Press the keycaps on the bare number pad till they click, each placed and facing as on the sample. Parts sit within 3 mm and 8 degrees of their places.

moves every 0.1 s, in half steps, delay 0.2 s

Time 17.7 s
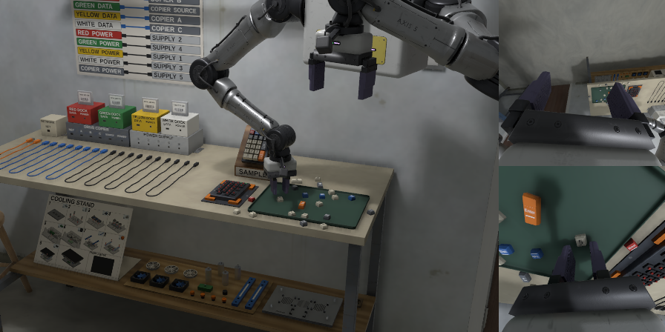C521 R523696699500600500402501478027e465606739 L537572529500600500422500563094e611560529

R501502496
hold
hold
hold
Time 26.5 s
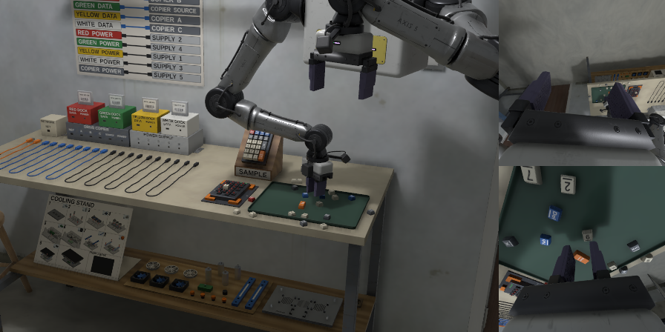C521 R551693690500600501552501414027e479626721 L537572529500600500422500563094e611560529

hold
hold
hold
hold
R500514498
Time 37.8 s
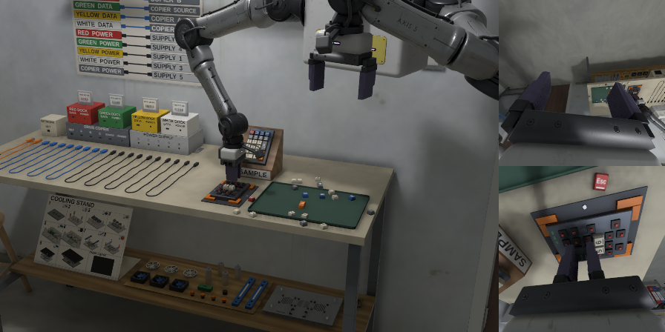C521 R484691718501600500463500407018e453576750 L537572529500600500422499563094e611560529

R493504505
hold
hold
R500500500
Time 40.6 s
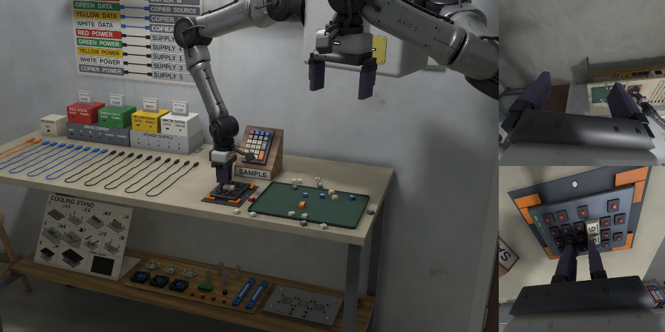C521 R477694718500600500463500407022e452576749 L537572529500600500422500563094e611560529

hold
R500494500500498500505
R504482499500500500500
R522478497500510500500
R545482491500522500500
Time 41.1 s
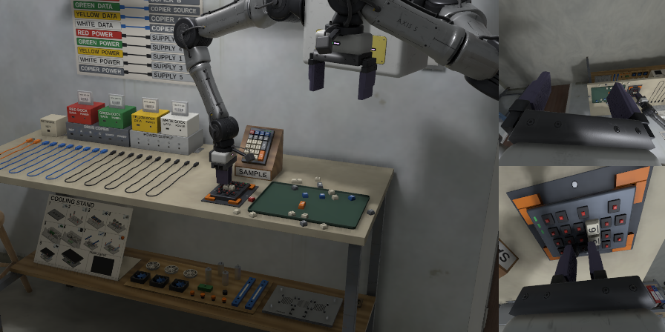C521 R478694718500600500463500407022e452576749 L537572529500600500422500563094e611560529

R581488484500536500500
R606492481500548500500
R622498478500556500500
R628500477500560500500e542576500
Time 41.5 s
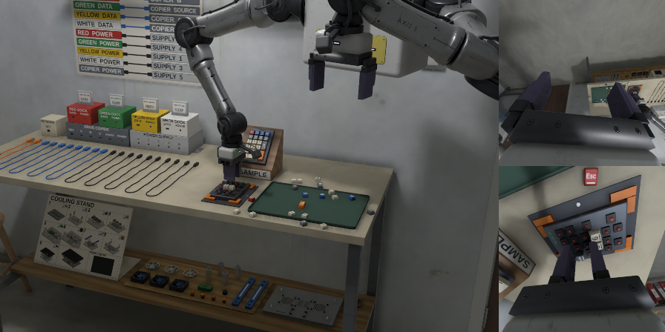C521 R487690716500600500449500414027e454577750 L537572529500600500422500563094e611560529

R632500477500562500500
R630500475500560500500
R626506478500558500500
R616512479500554500500
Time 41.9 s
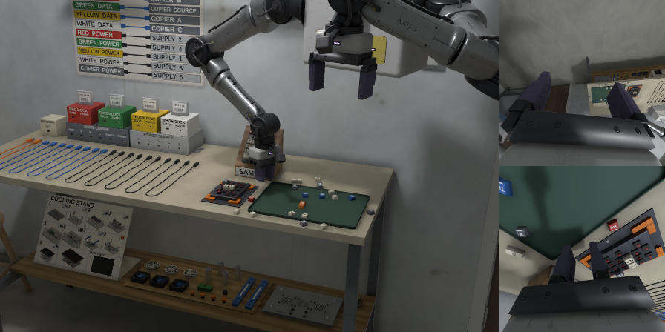C521 R514690711500600500418500443027e463593751 L537572529500600500422500563094e611560529

R591520485500542500500
R567524488500530500500
R539524492500520500500
R521520495500510500500
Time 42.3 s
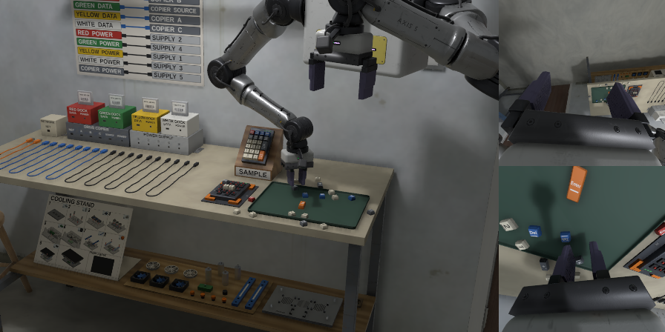C521 R538692707500600500402500478027e481609752 L537572529500600500422500563094e611560529

R508510499500504500500
hold
hold
R500500500
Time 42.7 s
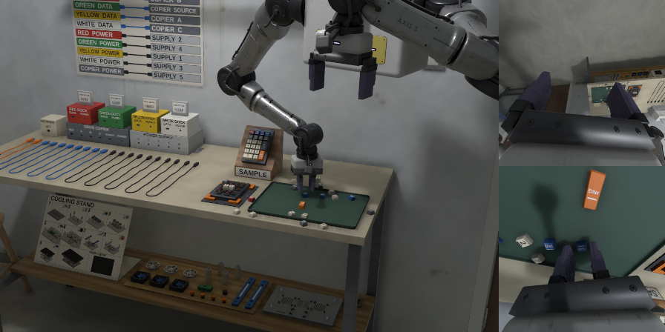C521 R544696705499600500401499488027e487613751 L537572529500600500422500563094e611560529

hold
hold
R500512500
R500524502500502498500
R500526502e501508490
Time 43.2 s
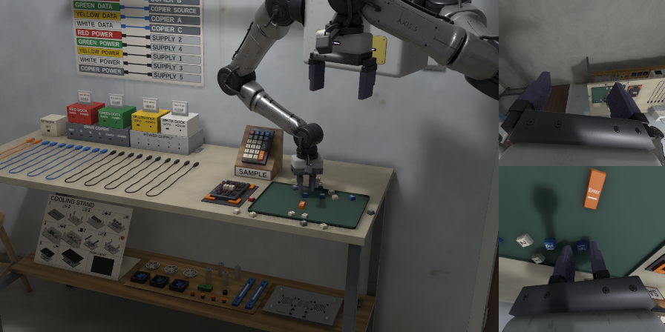C521 R544696706500600500401500488027e487613752 L537572529500600500422500563094e611560529

R500522500
R500514498
R500506500500500500487
hold
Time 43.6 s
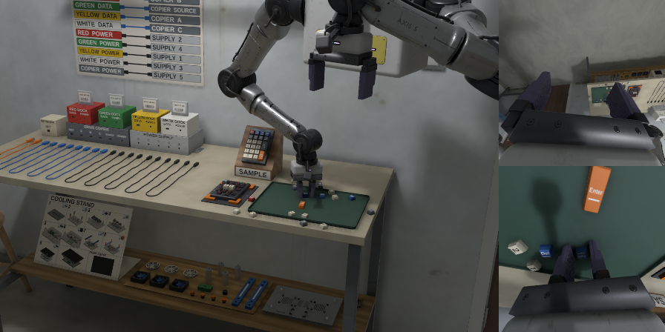C521 R544701706500600500401500489027e488615750 L537572529500600500422500563094e611560529

hold
hold
hold
hold
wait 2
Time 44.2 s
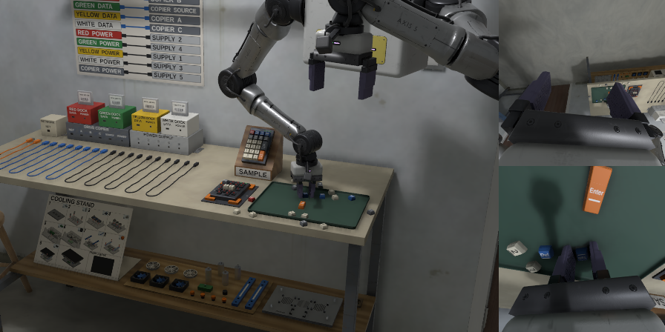C521 R544702706500600500401500489027e488615750 L537572529500600500422500563094e611560529

hold
hold
R500498500
R500486500
R496472501
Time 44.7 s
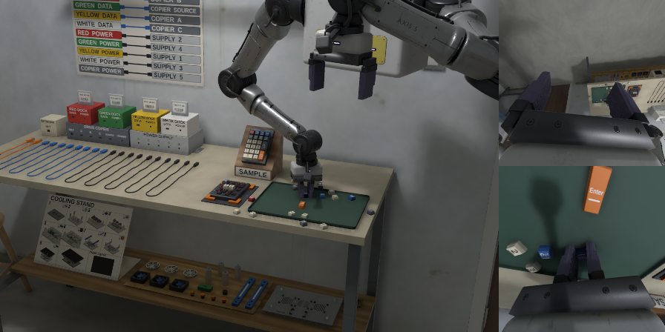C521 R544702706500600500401500489018e488615750 L537572529500600500422500563094e611560529

R480462505500504500500
R459458512500510500500
R428464522500518502500
R405472530500522500500
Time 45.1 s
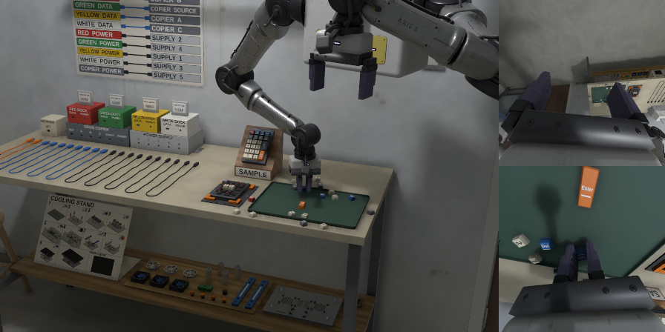C521 R542695706501600500400501491018e486612752 L537572529500600500422500563094e611560529

R390486534500524500500
R384496535500526500500
R384500535500528500500
R384500533500528500500
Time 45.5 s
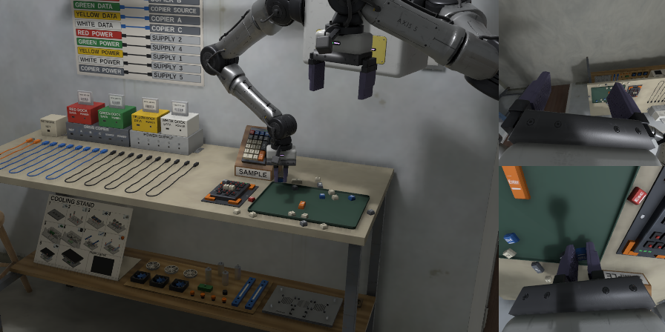C521 R521690713500600500400500508018e473598756 L537572529500600500422500563094e611560529

R387502532500526500500
R397504531500522500500
R417506526500518500500
R440508519500514500500
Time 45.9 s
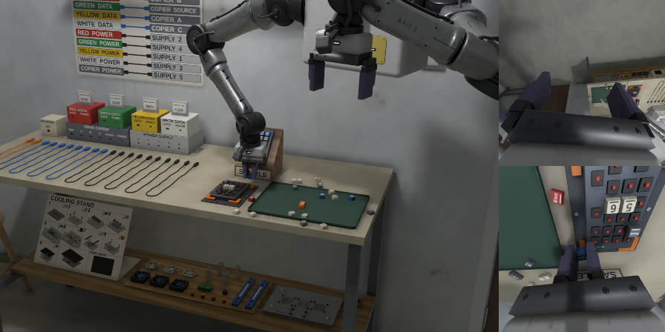C521 R496691720500600500404500527018e462582757 L537572529500600500422500563094e611560529

R463508509500510502500
R480506505
R492504503500502500500
hold
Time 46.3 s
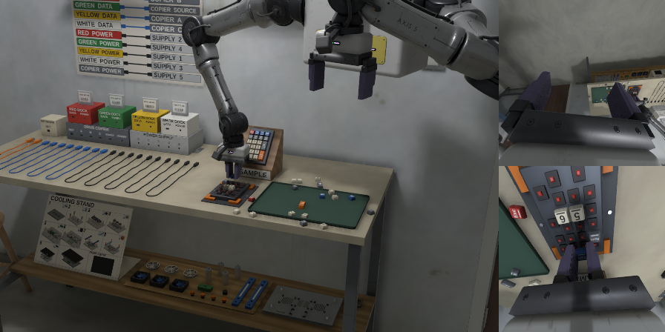C521 R485692724500600500407500536018e459576756 L537572529500600500422500563094e611560529

hold
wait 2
R500504500
R500508500
R500508500
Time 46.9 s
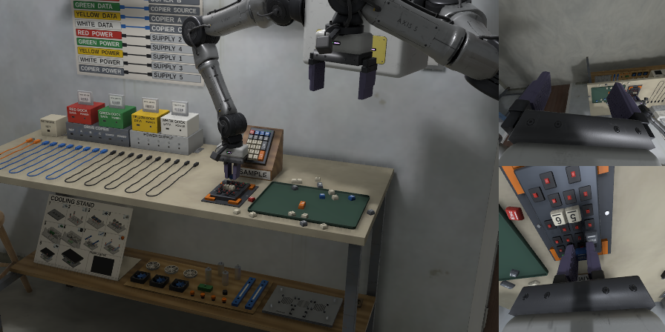C521 R484693724500600500407500537018e458576756 L537572529500600500422500563094e611560529

R500506500500500500514
R500502500500500500505
hold
hold
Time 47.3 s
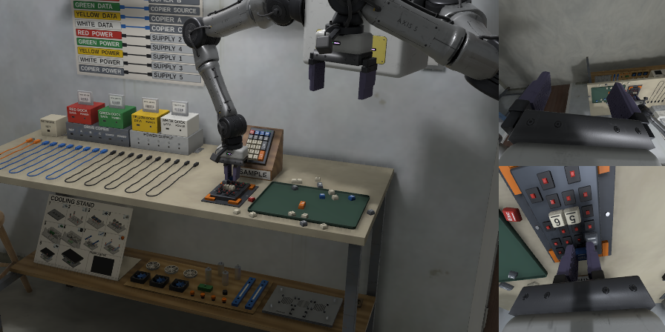C521 R484694724500600500407500537018e459577756 L537572529500600500422500563094e611560529

R504500499
R516492496
R527486490
R519494491e497504496
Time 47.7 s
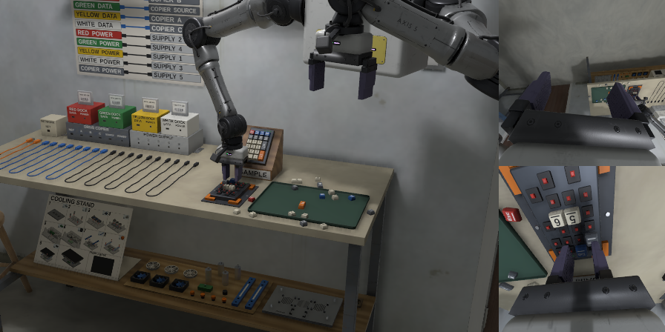C521 R484694724500600500407500537032e459577756 L537572529500600500422500563094e611560529

R508508497
R500514498
R500514500
R500510500
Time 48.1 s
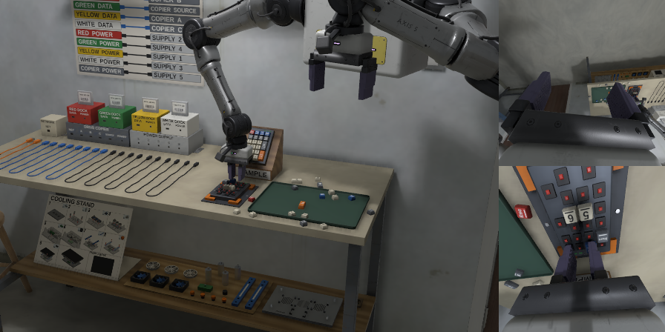C521 R488693723500600500407500537023e459578756 L537572529500600500422500563094e611560529

hold
hold
R500494500500500500505
R504482499
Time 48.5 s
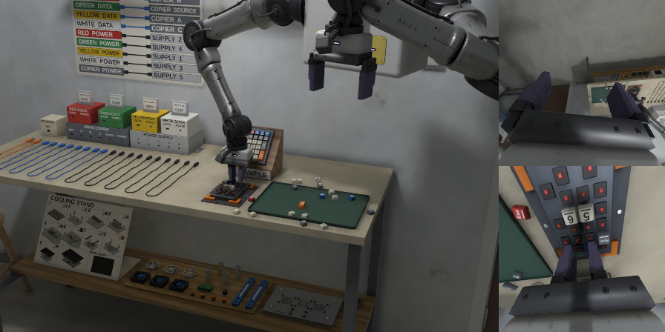C521 R488694723500600500407500537022e460579756 L537572529500600500422500563094e611560529

R520478495498504500500
R543482490500510500500
R580488480500516498500
R605492475500520500500
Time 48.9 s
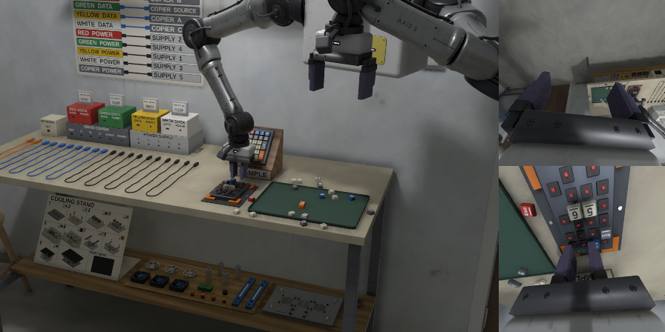C521 R491691722499600500408500539027e459578756 L537572529500600500422499563094e611560529

R621496472500524500500
R627500471500526500500
R627500469500526500500
R629500469500526500500e588576505
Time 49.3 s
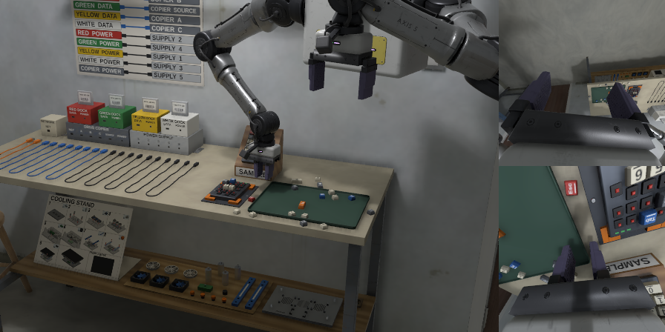C521 R514690717500600500415500553027e467588759 L537572529500600500422500563094e611560528

R629500469500526500500
R627500469500524500500
R629500471500524500500
R627502471500526500500e618552493
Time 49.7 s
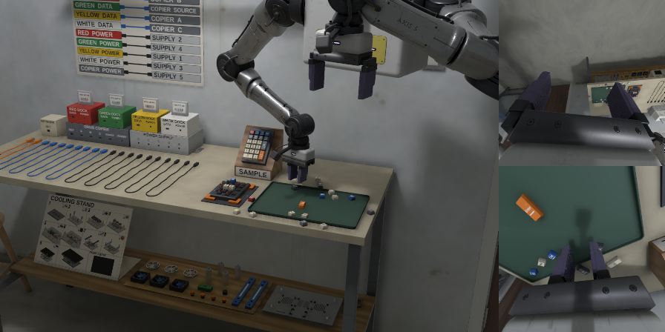C521 R541690710500600500427500568027e487604761 L537572529500600500422500563094e611560529

R623506472500526500500e613544488
R613510473500522500500e607536483
R590518479500518498500
R566524484500514498500
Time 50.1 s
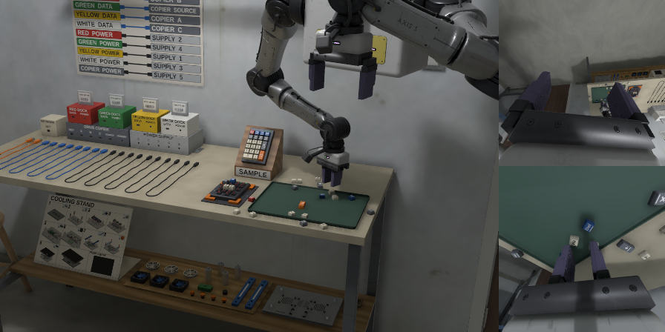C521 R568690704500600500441500581027e512615759 L537572529500600500422500563094e611560529

R539524490500508500500
R521518495500504500500
R508510499
R502504500
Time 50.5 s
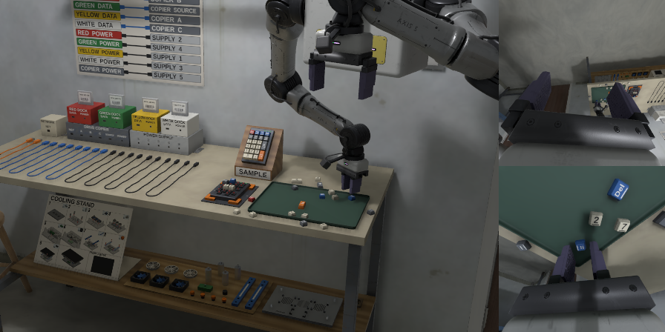C521 R581695701500600500448500586027e527620756 L537572529500600500422500563094e611560529

hold
hold
hold
R500512500
R500524502500502500500
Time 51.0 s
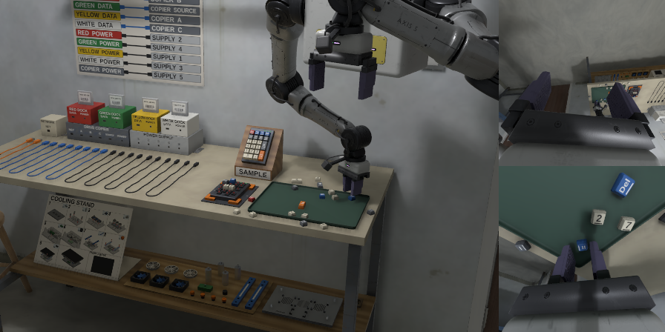C521 R581696700500600500449500586027e528620755 L537572529500600500422500563094e611560529

R500526500
R500522500
R500514500
R500506500500500500487
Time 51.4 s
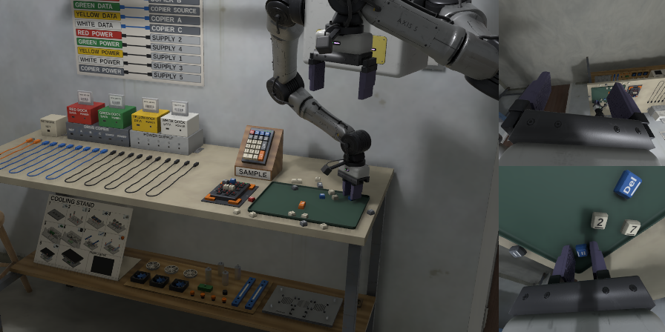C521 R581700701500600500449500586027e529621754 L537572529500600500422500563094e611560529

hold
hold
hold
hold
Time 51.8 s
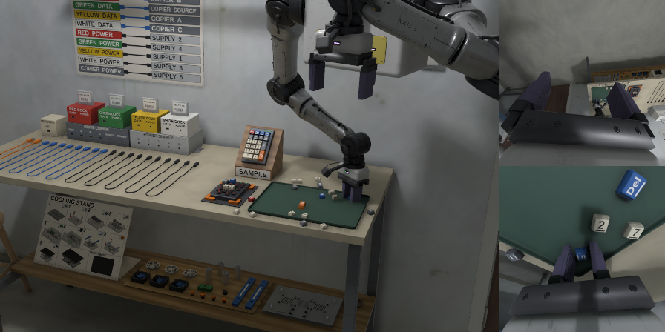C521 R581702701500600500449500586027e529621753 L537572529500600500422500563094e611560529

hold
R500498500
R500486500500500500496
R496472501500502500500
R479462505500506500500e479486519
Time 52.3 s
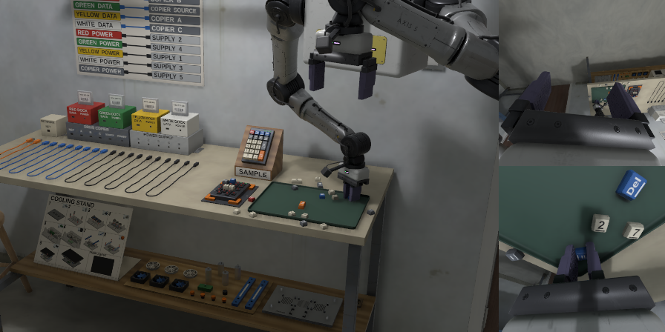C521 R581702701500600500449500586018e529621753 L537572529500600500422500563094e611560529

R455458511500512500500e460478528
R422464519500522500500e441466537
R395472527500530500500e425456541
R379486530500534502500e412452537
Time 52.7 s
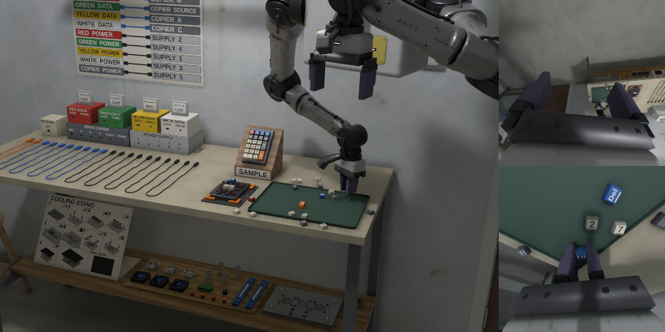C521 R577694701500600500453500588018e525618757 L537572529500600500422500563094e611560529

R373496529500534502500
R373500529500534500500
R373500531500536500500
R371500531498536500500e409438511
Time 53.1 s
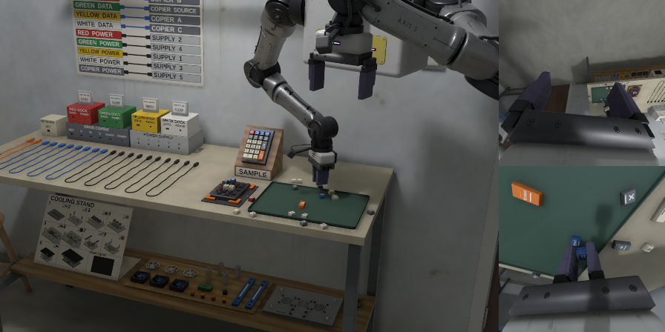C521 R552690708500600500476500597018e507608765 L537572529500600500422500563094e611560529

R371500531498536500500e409436503
R371500531500536502500e415436498
R373502531502534500500
R379504528500532500500
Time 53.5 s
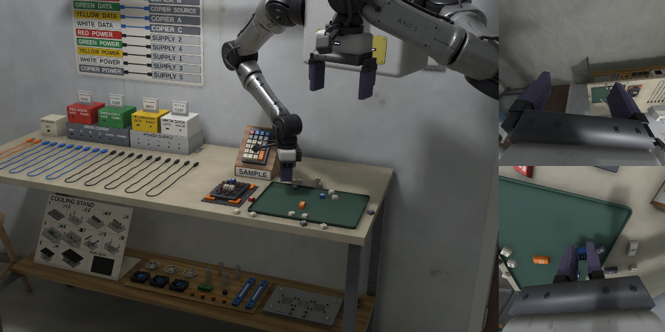C521 R525690714500600499502501600018e488595768 L537572529500600500422500563094e611560529

R387504527500532500500
R410506523500526502500
R434508516500518502500
R463508509500510500500
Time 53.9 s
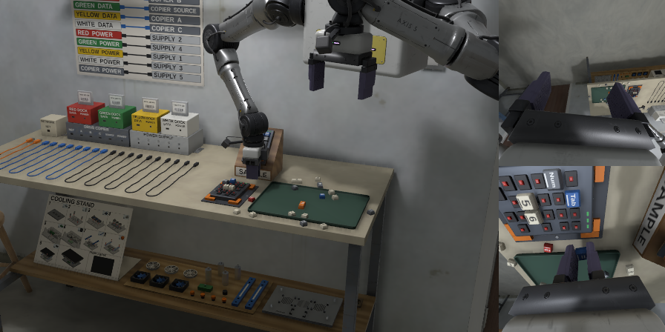C521 R499691720500600500527500596018e473582766 L537572529500600500422500563094e611560529

R479506505500506500500
R490504503
hold
hold
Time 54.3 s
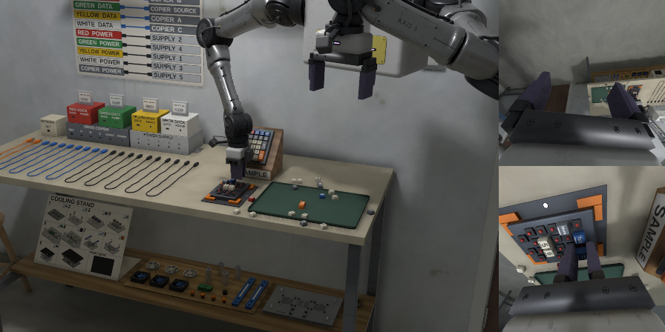C521 R489692723500600500536500593018e469579765 L537572529500600500422500563094e611560528

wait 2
R502504498
R504508497
R502508500
R500506500500500500515
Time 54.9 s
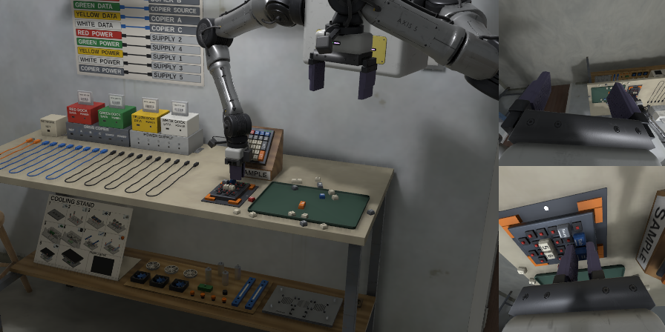C521 R488693723500600500537500593018e469579765 L537572529500600500422500563094e611560529

R498502500500500500504
hold
hold
hold
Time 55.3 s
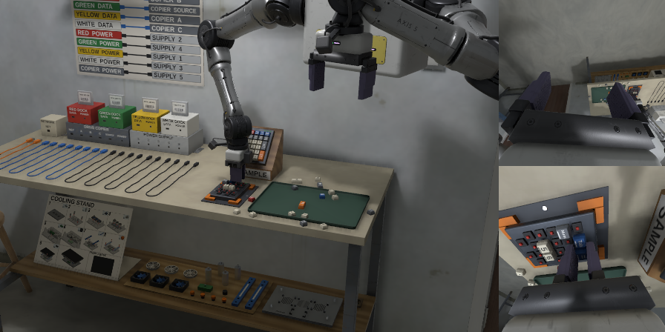C521 R489694723500600500537500593022e470581765 L537572529500600500422500563094e611560529

hold
hold
hold
R500498498
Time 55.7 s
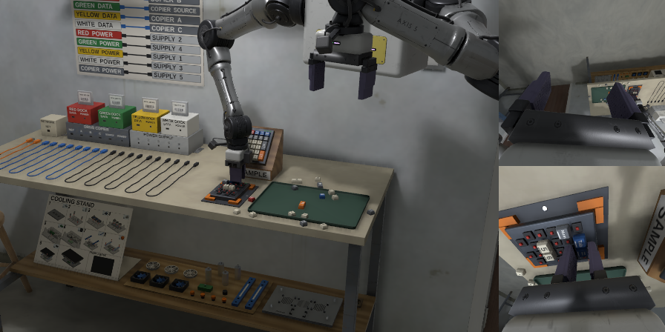C521 R489694723500600500537500593022e470580765 L537572529500600500422500563094e611560529

R496492486
R490486475
R491494479
R497508492
R502516500
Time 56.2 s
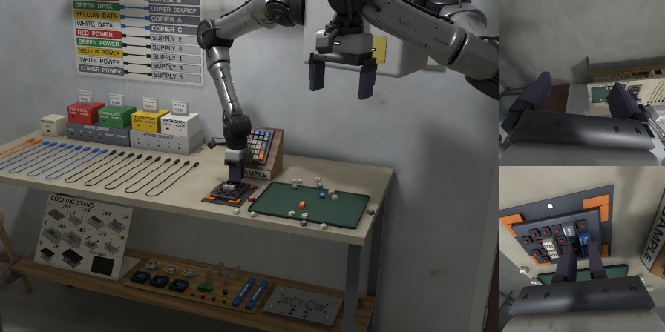C521 R488693720500600500537500593022e469580764 L537572529500600500422500563094e611560528

R500514500
R500508498
hold
hold
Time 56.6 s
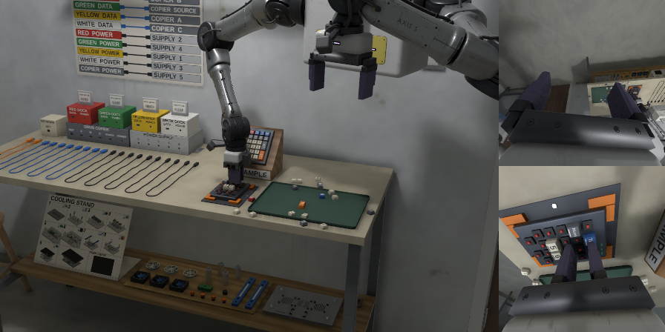C521 R487694719500600500537500593022e470582764 L537572529500600500422500563094e611560528

R500494498498500500505
R502482498
R518478495500498500500
R540482494500494500500
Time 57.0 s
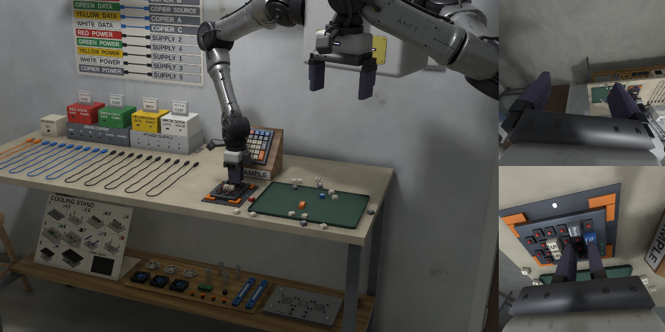C521 R487693719500600500537500593022e470582764 L537572529500600500422500563094e611560529

R571488486500490500500e523520509
R594492480500488500500e540536510
R608496476500486500500
R612500478500484500500
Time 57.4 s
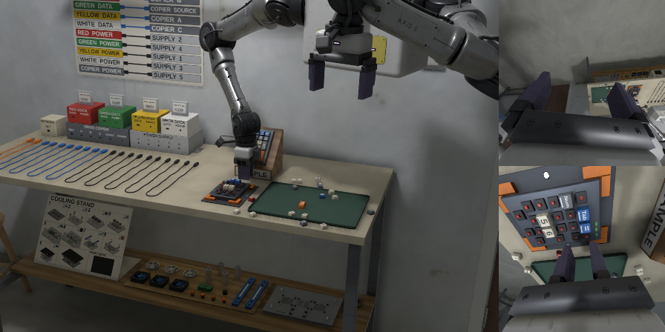C521 R498690717500600500532500595027e472582765 L537572529500600500422500563094e611560529

R612500478500484500500
R614500475500484500500
R613500473500484500500e581556500
R612502476500484500500e580552494
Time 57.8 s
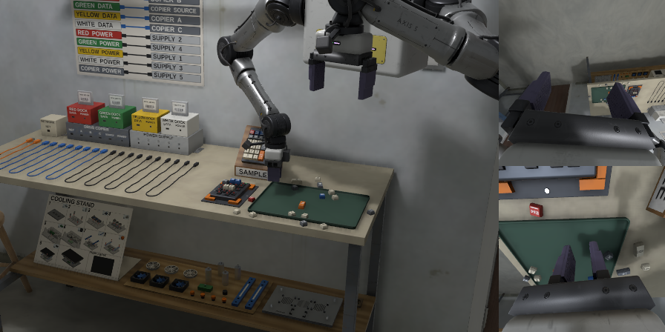C521 R522689712500600500520500598027e486593768 L537572529500600500422500563094e611560529

R608506476500486500500e581550490
R600512479500486500500
R580518482500488500500
R559522487500492498500
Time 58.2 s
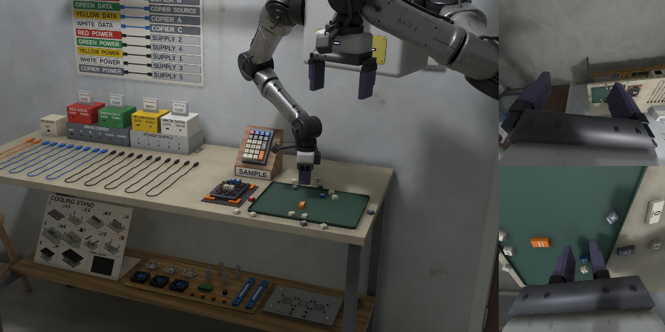C521 R546690707500600500509500600027e504605767 L537572529500600500422500563094e611560529

R535524493500496498500
R518520497500498500500
R506512499
R502504500
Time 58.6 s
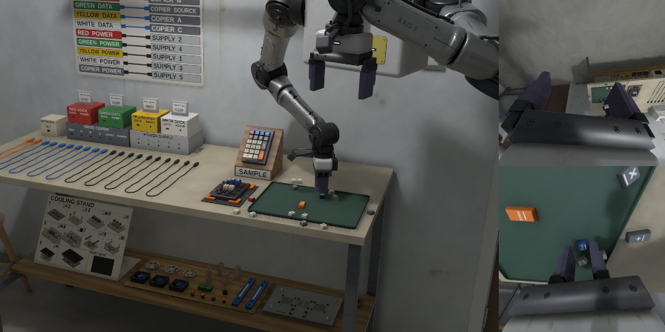C521 R557695704500600500504500600027e515611764 L537572529500600500422500563094e611560529

hold
hold
hold
R500512500
R502524500
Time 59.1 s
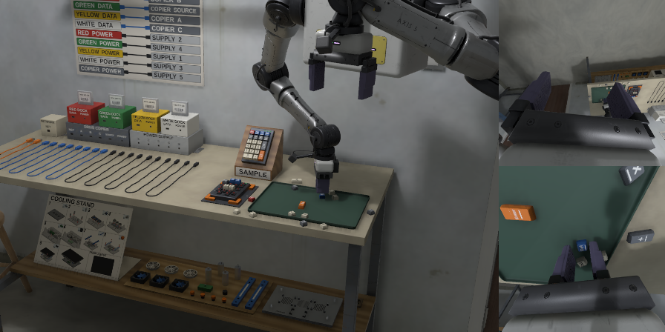C521 R557696704500600500504500600027e517612764 L537572529500600500422500563094e611560529

R502526498
R502520500
R500512500
R500506500500502500487
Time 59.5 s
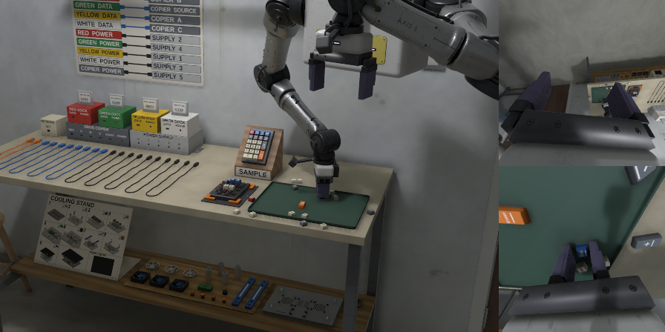C521 R558700704500600500504500600027e518613762 L537572529500600500422500563094e611560529

Re493502497
hold
hold
R500498500
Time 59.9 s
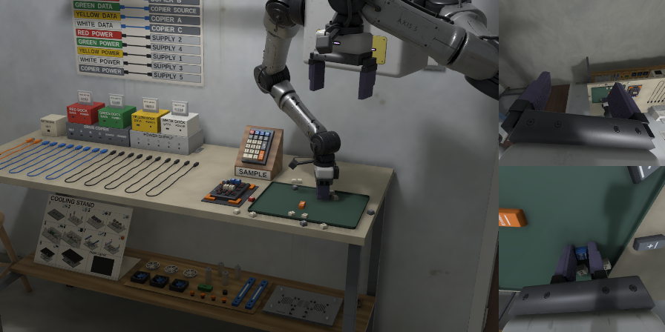C521 R558702704500600500504500600018e518614762 L537572529500600500422500563094e611560529

R500486500
R498472500500496500500
R488462504500484500500
R473458508500466500500
